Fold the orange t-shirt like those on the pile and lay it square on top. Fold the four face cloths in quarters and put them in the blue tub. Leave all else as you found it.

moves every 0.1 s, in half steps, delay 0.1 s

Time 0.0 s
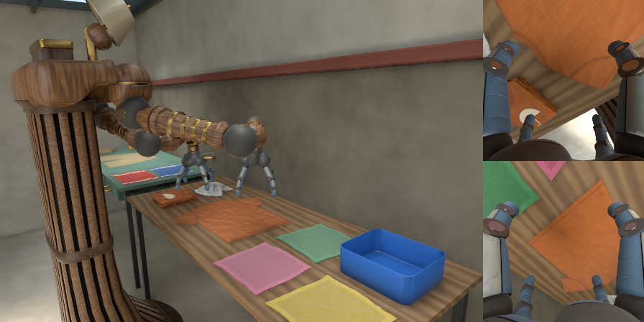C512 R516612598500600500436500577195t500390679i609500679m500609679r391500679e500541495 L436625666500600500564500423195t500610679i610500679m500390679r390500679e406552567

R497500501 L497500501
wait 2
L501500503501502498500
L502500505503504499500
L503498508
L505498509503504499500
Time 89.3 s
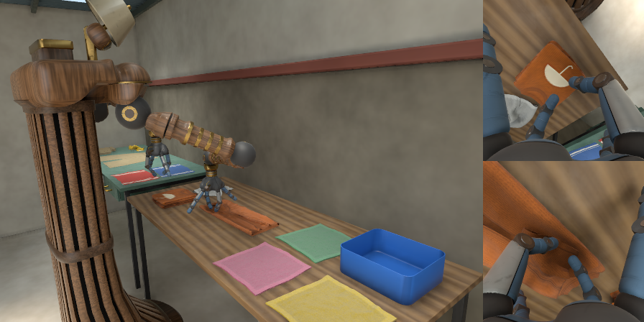C512 R459657658500600500440500580034t500473679i646500658m500527679r355500659e502567565 L379616697500600500419500441034t500527679i643500660m500474679r354500658e296505745

R495488493 L513506491
R497476492 L513506491
R501470494500496500500 L512504490
R505472494498490499500 L512504490
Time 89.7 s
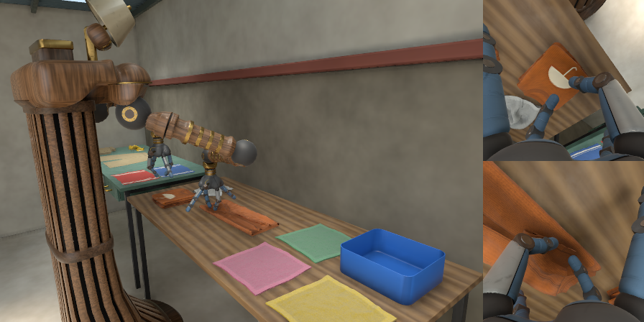C512 R458654656500600500440500580034t500473679i646500658m500527679r355500659e503565564 L383617696500600500419500441034t500527679i643500660m500474679r354500658e300507746

R510472494498486499500 L513504491
R514470494499484502500 L512506493
R523470494500482500500 L511506492
R529472494500480500500 L509504491
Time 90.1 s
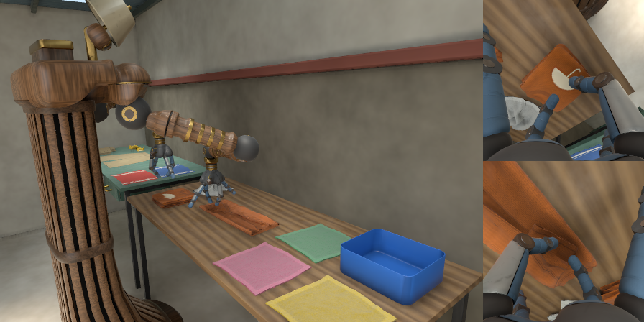C512 R461647655500600500432500573034t500473679i646500658m500527679r355500659e505561563 L385618694500600500419500441034t500527679i643500660m500474679r354500658e304509747

R536474495500478500500 L509504491
R542476496500480500500 L510504494
R547480499500482500500 L508504493
R549486499500482500500e510470489 L508504493
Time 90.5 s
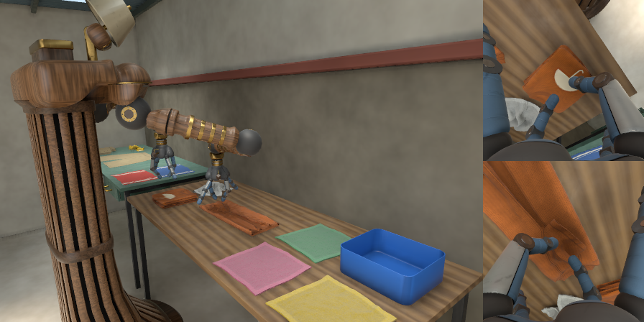C512 R469642655500600500421500561034t500473679i646500658m500527679r355500659e508554560 L388619693500600500419500441034t500527679i643500660m500474679r354500658e307511748

R551490500500482500500 L508504493
R549492499500484500500 L505502494
R544498501500488500500 L504502495
R536500500500490500500 L504502495
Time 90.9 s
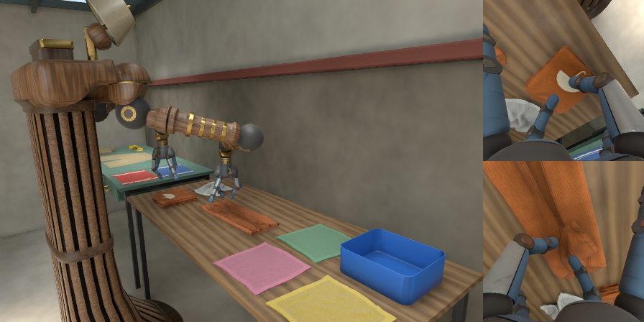C512 R480640655500600500414500551034t500473679i646500658m500527679r355500659e510549558 L389619692500600500419500441034t500527679i643500660m500474679r354500658e310512748

R521500499
hold
hold
hold
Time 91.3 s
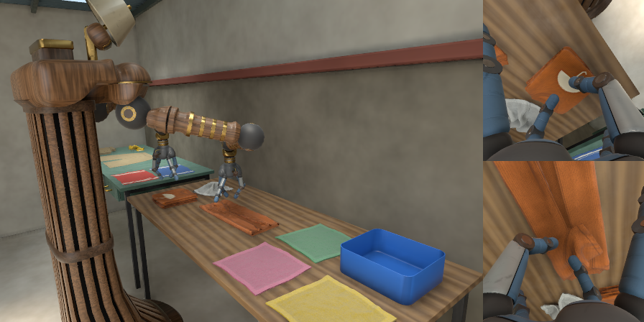C512 R484639655499600500412500548034t500473679i646500658m500527679r355500659e510548557 L390620692500600500419500441034t500527679i643500660m500474679r354500658e311512748

R515500492501496498500t500499500m500501500 L506504487t500501500m500498500
R529500485501492498500 L515506478e537508502
R538502481500490500500 L522508473e547510503
R542502478500488500500 L524508469
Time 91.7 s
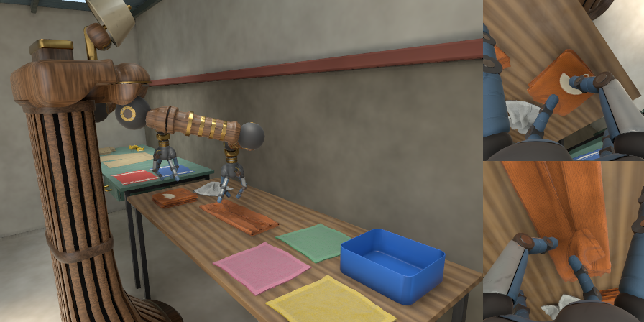C512 R488639654500600500410500544035t500472679i646500658m500528679r355500659e510547555 L392620689500600500419500441036t500528679i643500660m500472679r354500658e314513749

R547500476500486500500 L525508468
R550500475500484500500e504484473 L526508466
R553500474500484500500e504482473 L530510461
R556500472500482500500e503486470 L534512459
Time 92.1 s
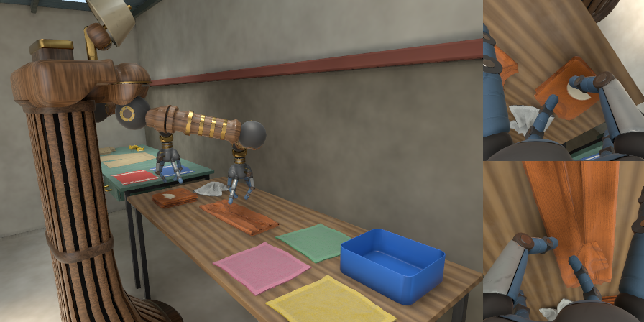C512 R499639649500600500406500534036t500472679i646500658m500528679r355500659e511545549 L398622682500600500419500441036t500528679i643500660m500472679r354500658e325517749

R555502469500480500500e503488470 L534512457
R558500468500480500500 L535512455
R558500468500480500500 L538512454
R558500468501480498500 L541514453e578524482
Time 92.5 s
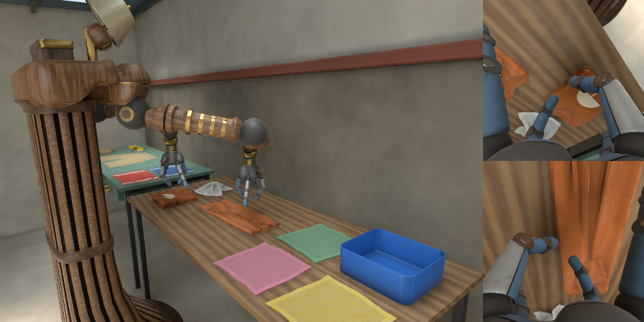C512 R512639642499600500402500519036t500472679i646500658m500528679r355500659e512542543 L406625673500600500419500441036t500528679i643500660m500472679r354500658e340523748

R554500466501478498500 L542514449
R554500466500476500500 L543514448
R550500466500476500500e501486480 L544514446
R546500469500476500500 L548514448
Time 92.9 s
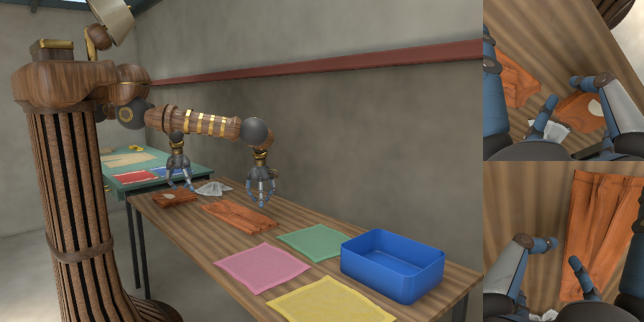C512 R524640636499600500400499502036t500472679i646500658m500528679r355500659e512541537 L416628662500600500419500441036t500528679i643500660m500472679r354500658e357529744

R542500469501476498500 L549514446e577522464
R539500470501476498500 L548514443e577518462
R532500471500476500500 L549514441
R527500473500476500500 L550516442
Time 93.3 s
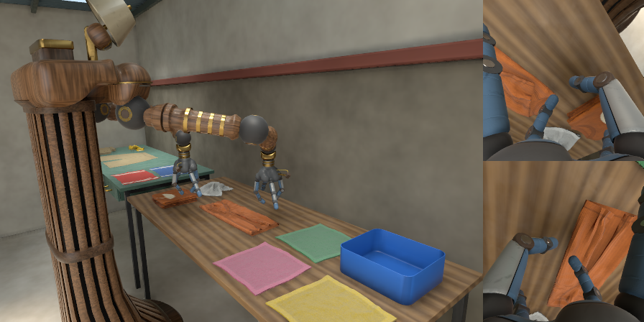C512 R534639629500600500402500483036t500472679i646500658m500528679r355500659e512538532 L427630650500600500419500441036t500528679i643500660m500472679r354500658e374534737

R521500475500474500500 L551514445501496498500
R516500477497474501500 L552514443501494498500e566520452
R512502475497476501500 L553514441502494496500e565516449
R510504474498476504500 L554512440502492496500e562518446
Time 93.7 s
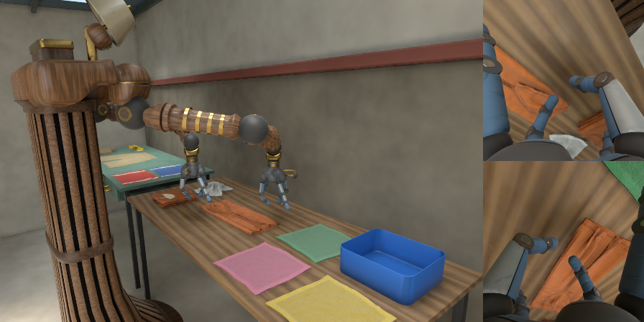C512 R538640624499600499407498464036t500472679i646500658m500528679r355500659e512537529 L439634638500600501421500438036t500528679i643500660m500472679r354500658e389540727

R509506473498476504500 L554512440502490496500e558518444
R506506474496476503500 L555512442502492496500e554518444
R502508477496476503500 L557510443500492496500e550518442
R500508478498476504500 L557510443500492496500e549512441
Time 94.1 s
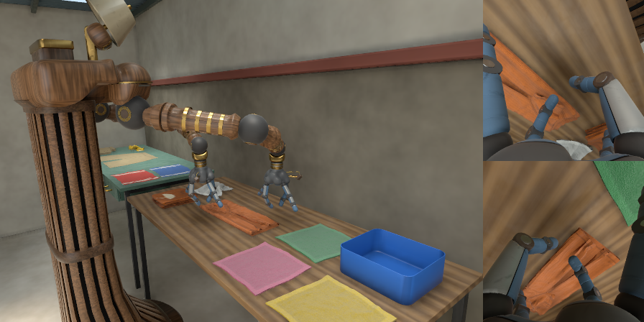C512 R541641618496600497415495447036t500472679i646500658m500528679r355500659e511537527 L452636625501600503425502433036t500528679i643500660m500472679r354500658e403543714

R496510476498478504500 L556510445502492496500e548510439
R496510476497480501500 L556510445502492496500e543510439
R494512479497480501500 L555510447500492496500e538512441
R493512483498480504500 L554512448500492496500e536510440
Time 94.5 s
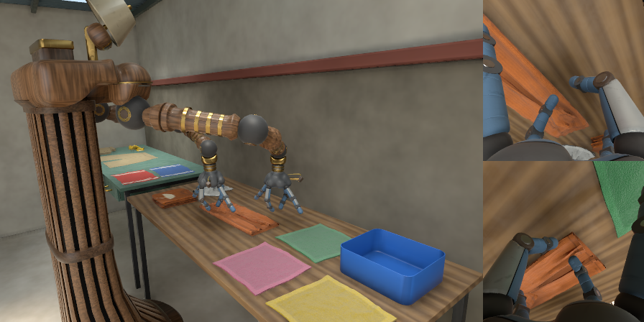C512 R541643612495600495425493434036t500472679i646500658m500528679r355500659e511537525 L465638613502600504430504429036t500528679i643500660m500472679r354500658e414546700

R489514486498480504500 L553512450502492496500e534508439
R490512488498482504500 L554512453502494496500e533506436
R489512490499484502500 L551512456500494496500e526508442
R489514490497486501500 L549514459500494496500e524508443
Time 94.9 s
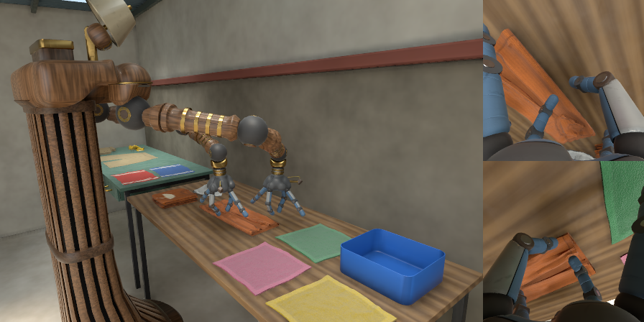C512 R539646609493599493436490424036t500472679i646500658m500528679r355500659e511538523 L478641602503600505434506425036t500528679i643500660m500472679r354500658e422548686

R488520492 L547514463502494496500
R487528494500498500500 L544514464502494496500
R490532493 L543514466500494496500
R490528493 L542516469500494496500
